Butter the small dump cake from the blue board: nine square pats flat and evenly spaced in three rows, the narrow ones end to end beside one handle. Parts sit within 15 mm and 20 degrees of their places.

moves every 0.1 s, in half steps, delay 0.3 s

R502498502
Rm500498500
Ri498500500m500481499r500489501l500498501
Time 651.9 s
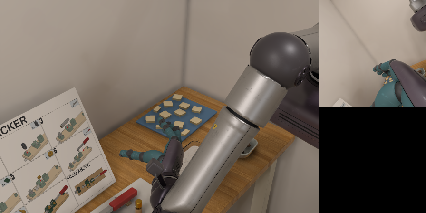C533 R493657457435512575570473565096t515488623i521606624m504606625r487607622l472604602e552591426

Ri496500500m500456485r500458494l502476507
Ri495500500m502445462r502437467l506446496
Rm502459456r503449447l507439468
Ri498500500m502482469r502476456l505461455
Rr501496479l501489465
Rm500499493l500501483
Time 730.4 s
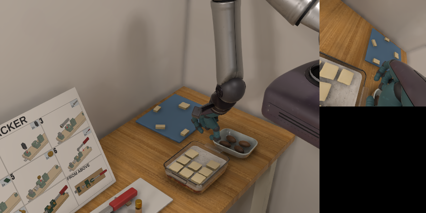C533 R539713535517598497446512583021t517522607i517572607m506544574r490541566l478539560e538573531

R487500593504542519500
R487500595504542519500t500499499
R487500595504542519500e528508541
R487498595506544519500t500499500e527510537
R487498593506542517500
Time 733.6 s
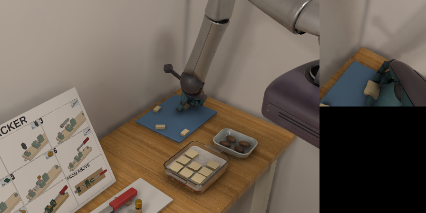C533 R526731602471594519555500584021t517522607i517572608m506544574r490541566l478539560e550599557

Rt500499499i500498499m500500499r500500499l501500499
Rt500500499m500500497r500500498l501500497
Rt500502499i500497499r500500497
Rm500500497r500500497
Rm500500497l500501498
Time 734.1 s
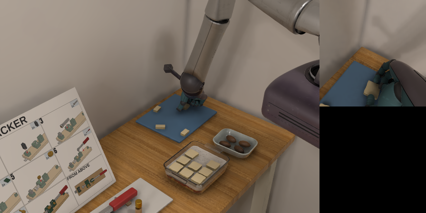C533 R526731602471594519555500584016t517524606i517567608m506544574r490541566l479539560e550599557

Rr500501498
hold
Rm500500499
R502492500
R502476500
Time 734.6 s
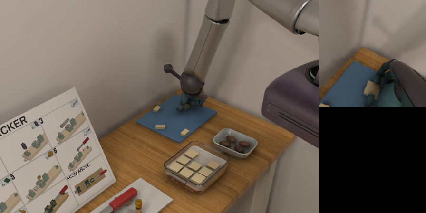C533 R526731602471594519555500584015t517525606i517567608m506544569r490541561l479540555e550599557

R504450491
R505420476500502500500
R509410449
R512420417
R516448390500504498500
R516474375
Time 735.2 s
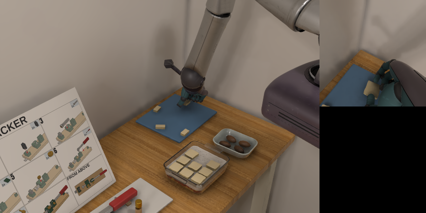C533 R526724601471594519555500583015t517525606i517567608m506544568r490541561l479540555e550592557

R517490367498504498500
R516498365498504498500
R518498364
R518498364500504498500
R519500366500504498500
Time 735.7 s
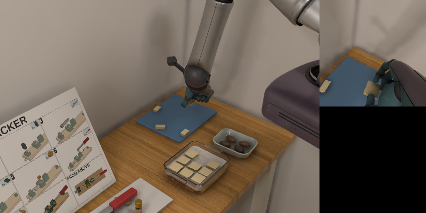C533 R528713579472594520557500582015t517525606i517567608m506544568r490541561l479540555e547580549

R519500366
R519500366498504500500
R519498366498504500500
R517502369498506498500
R516510373
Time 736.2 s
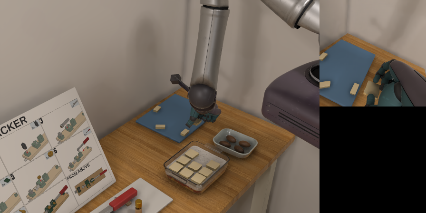C533 R532713551474594520559500580015t517525606i517567608m506544568r490541561l479540555e538582539

R515520396500504498500
R511530434
R507530470
R504520491
hold
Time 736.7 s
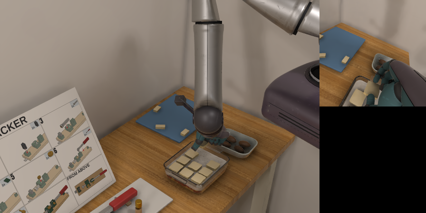C533 R535715523475595520562500579015t517525606i517567608m506544568r490541561l479540555e529588527

hold
hold
R502508500
R502518500
R502522500
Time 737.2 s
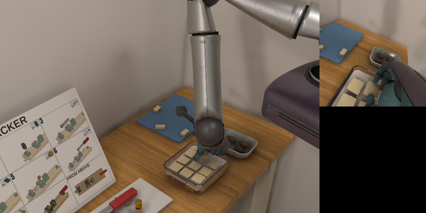C533 R535719520475595520562500578015t517525606i517567608m506544568r490541561l479540555e527593524

R502520500
R502514500
Rt500501500
R504504499t500501500i500499500
R504502499t500499500i500501500
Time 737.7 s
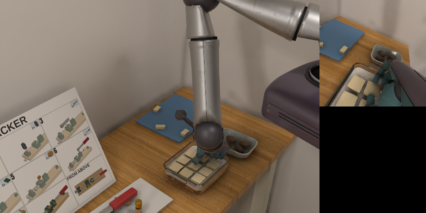C533 R535722519475595520562500578015t517525606i517567608m506544568r490541561l479540555e526596524

Rt500496501i500504500
hold
R502500502t500498500i500504500m500500502r500500502l500500501
Rm500500504l500500502
Rm500500505
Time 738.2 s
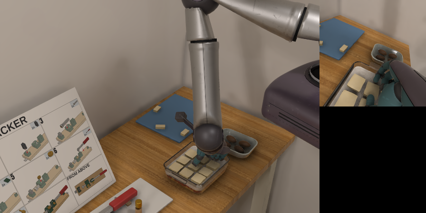C533 R535723519475595520562500578018t517523607i517569608m506544568r490541561l479540555e526597523

Rr500500502l500500502
R502492500m500500502r500500502
R502478500m500500501
R498458511r500499501
R495440534r500499501l501499501
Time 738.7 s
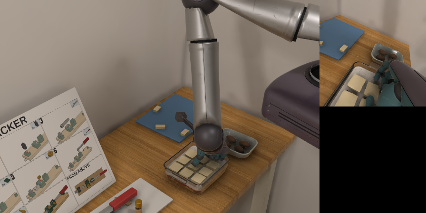C533 R535723520475595520562500578021t517522607i517572608m506544573r490541564l478540558e526597524

R488442564500498502500t499499500
R481462595500496502500r500500501
R475484613500494502500t500499500i500501500e543464562
R472496621500494500500i499501500e540476558
R473502623500492502500e540484557
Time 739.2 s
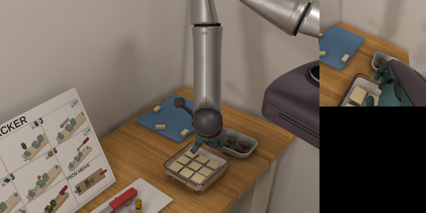C533 R534714526475595520562500579021t517521607i517572608m506544574r490540566l479539559e529588527

R473508623
R476528610502494502500
R482554590502494502500
R489570560
R495564532500496502500
